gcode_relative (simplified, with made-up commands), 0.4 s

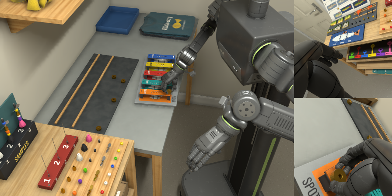R 271 -267 888, 0 0 -100, 100 8 0, 18, tips 14 23 104, 20 54 105, 5 54 104, -8 34 53, -18 33 48. L 379 389 1207, 0 0 -100, -99 -17 0, 81, tips 13 10 103, 18 -89 104, 3 -90 105, -11 -90 102, -24 -88 86. Base. Camera 668 915 1963, -17 -72 -67, -97 25 -2

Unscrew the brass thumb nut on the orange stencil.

T1 G91 G1 X-0.8 Y0.1 Z-1.3 A0.0 B-0.1 C34.0 S2.4
T1 M100 (thumb) -0.6 1.5 -0.3
T1 M100 (middle) 0.2 -1.0 -0.7
T1 M100 (ring) 0.1 0.0 -1.4
T1 M100 (little) -0.4 0.2 -2.3
T2 G91 G1 X0.3 Y-1.0 Z0.2
